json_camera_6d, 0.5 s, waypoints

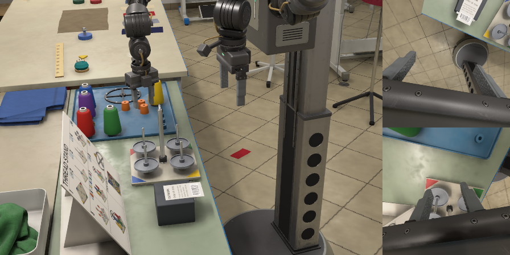R -171 -90 1911, 3 88 47, 84 -27 47, 53. L 107 -93 1389, 3 88 47, -29 -44 85, 110. Base. Camera 984, -3 -88 -47
{"right": {"position": [-0.171, -0.090, 1.911], "rotation": [-0.542, -0.380, 0.750, 0.840, -0.272, 0.469], "gripper": 0.053}, "left": {"position": [0.107, -0.093, 1.389], "rotation": [-0.956, 0.165, -0.243, -0.292, -0.440, 0.849], "gripper": 0.110}, "base": [0.000, 0.000, 0.000]}

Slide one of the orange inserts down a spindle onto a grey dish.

{"right": {"position": [-0.170, -0.179, 2.099], "rotation": [-0.494, -0.393, 0.776, 0.869, -0.252, 0.425], "gripper": 0.053}, "left": {"position": [0.108, -0.092, 1.389], "rotation": [-0.956, 0.165, -0.243, -0.292, -0.440, 0.849], "gripper": 0.110}, "base": [0.000, 0.000, 0.000]}
